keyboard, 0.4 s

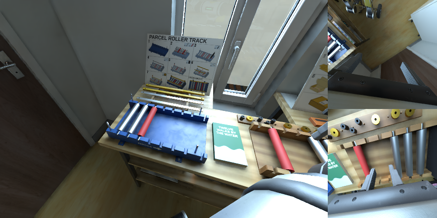R 506 325 212, -1 100 0, 95 1 -30, 37. L -428 111 84, 0 100 0, -92 0 -39, 110. Base. Head -23 44. Camera 451, 0 69 73, 100 0 0

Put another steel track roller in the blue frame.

R> d46 f14 s18
